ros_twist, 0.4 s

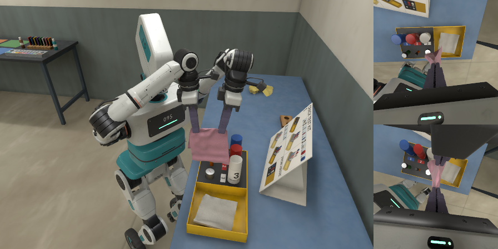R 363 -32 352, 9 9 -99, 70 -71 0, 2. L 430 35 352, -11 -11 -99, 70 -71 0, 3. Base. Camera 911 -544 888, -62 54 -57, 66 75 -1

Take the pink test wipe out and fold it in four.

right_twist: {linear: {x: 0.000, y: 0.000, z: 0.000}, angular: {x: 0.00, y: 0.00, z: 0.00}}
right_gripper: {position: 0.000}
left_twist: {linear: {x: 0.000, y: 0.000, z: 0.000}, angular: {x: 0.00, y: 0.00, z: 0.00}}
left_gripper: {position: 0.000}
cmd_vel: {linear: {x: 0.000, y: 0.000}, angular: {z: -0.379}}
